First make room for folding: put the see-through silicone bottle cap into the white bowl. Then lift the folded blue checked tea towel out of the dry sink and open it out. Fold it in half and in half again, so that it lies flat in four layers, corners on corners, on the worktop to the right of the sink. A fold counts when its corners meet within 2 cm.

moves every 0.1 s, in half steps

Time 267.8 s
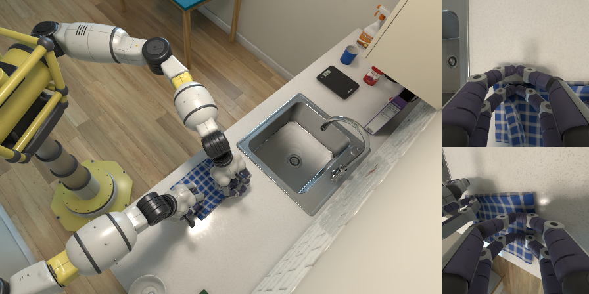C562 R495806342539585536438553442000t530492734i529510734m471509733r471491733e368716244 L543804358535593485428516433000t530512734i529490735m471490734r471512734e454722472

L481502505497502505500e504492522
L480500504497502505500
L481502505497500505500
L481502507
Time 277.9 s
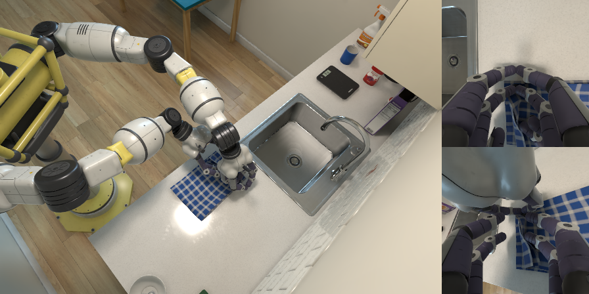C562 R531795384576558472439550438050t530462735i529538735m471538734r471462735e402703320 L550804365532593483427513433000t530512734i529490735m471490734r471512734e455723475

R507496515
R506496513
R506496509
hold
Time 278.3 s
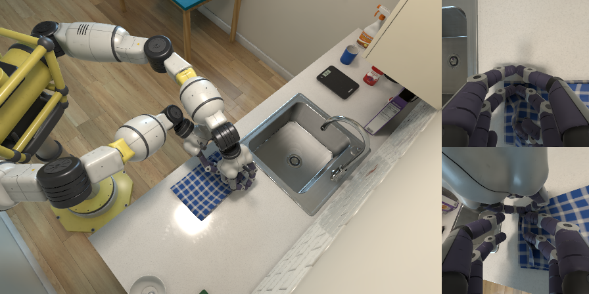C562 R532794387577558472439550438050t530462735i529538735m471538734r471462735e402703323 L550804365532593483427513433000t530512734i529490735m471490734r471512734e455723475

hold
hold
hold
hold
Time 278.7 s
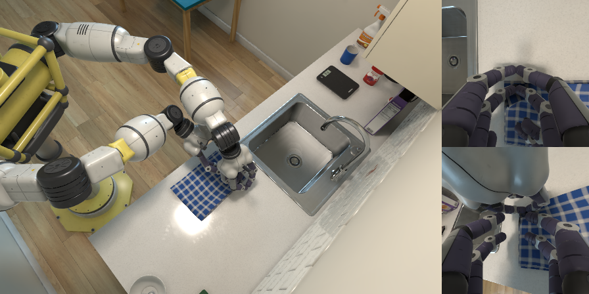C562 R532794387577558472440550438050t530462735i529538735m471538734r471462735e402703322 L550804365532593483427513433000t530512734i529490735m471490734r471512734e455723476

hold
L500496500
L502492500
L502484500
L504478499
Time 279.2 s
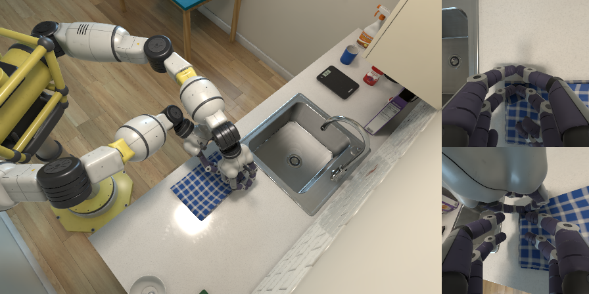C562 R532794387577558472440550438050t530462735i529538735m471538734r471462735e402703322 L551802365532593483427513433000t530512734i529490735m471490734r471512734e455722475

L508472499
L514470500
L522468500
L524468500
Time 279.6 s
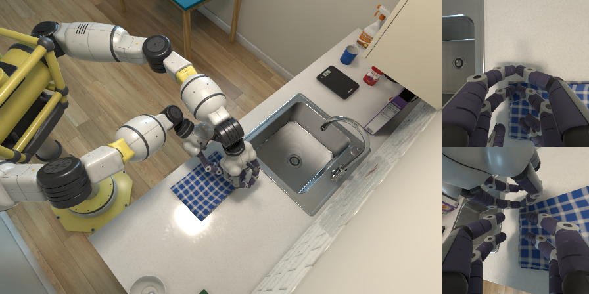C562 R532794387577558472440550438050t530462735i529538735m471538734r471462735e402703322 L553796365532593482427512433000t530512734i529490735m471490734r471512734e454720472

L520476498t500498499i500504498m500503499r500497499
L514482498i500503498m500502499
hold
Lt500498499r500497499
